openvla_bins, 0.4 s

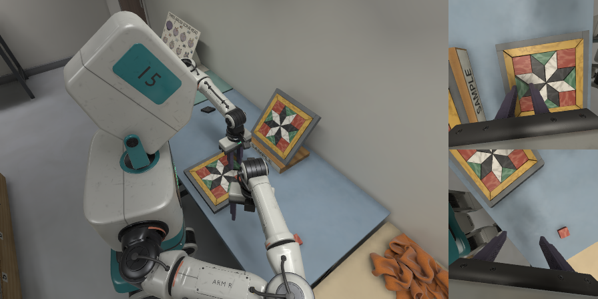R 83 230 865, 2 67 74, 98 12 -14, 90. L 47 62 1125, 2 68 74, -82 43 -37, 33. Camera 927, -2 -67 -74

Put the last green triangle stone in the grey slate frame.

128 128 128 128 128 128 179 129 130 131 128 128 128 56
